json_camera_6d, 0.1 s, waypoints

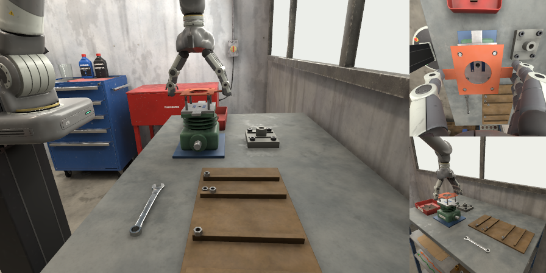R -21 -148 729, 5 94 35, 98 1 -18, 148, tips 0 -86 177, 30 83 180, 0 85 178, -30 96 176. Camera 308, -5 -94 -35
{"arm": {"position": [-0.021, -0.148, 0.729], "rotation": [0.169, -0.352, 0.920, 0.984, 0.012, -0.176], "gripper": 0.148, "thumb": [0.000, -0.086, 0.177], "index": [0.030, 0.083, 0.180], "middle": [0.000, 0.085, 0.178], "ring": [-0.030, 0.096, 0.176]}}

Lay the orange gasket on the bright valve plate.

{"arm": {"position": [-0.021, -0.135, 0.734], "rotation": [0.174, -0.349, 0.921, 0.983, 0.011, -0.182], "gripper": 0.133, "thumb": [0.000, -0.078, 0.179], "index": [0.030, 0.078, 0.181], "middle": [0.000, 0.077, 0.181], "ring": [-0.030, 0.096, 0.176]}}
